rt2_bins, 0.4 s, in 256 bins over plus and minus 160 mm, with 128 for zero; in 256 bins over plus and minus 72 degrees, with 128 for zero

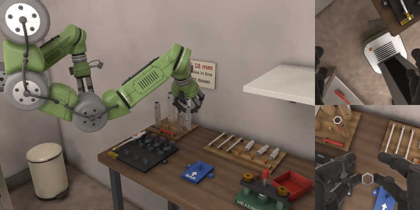R 577 -287 213, 49 23 -84, 42 -91 0, 31, tips 18 -24 147, 18 23 147, -18 14 145, -18 -14 145. L 375 107 215, 3 -10 -99, -50 -86 7, 126, tips 18 74 147, 18 -74 147, -18 -74 147, -18 74 147. Base. Camera -153 -905 603, 63 68 -37, 73 -69 -4

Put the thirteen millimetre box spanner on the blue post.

0 100 73 103 128 128 141 192 128 128 128 128 128 128 128 128 128 128 128 128 128 128 128 128 128 128 0 128 128 128 128 128 128 128 128 128 128 128 128 128 128 128
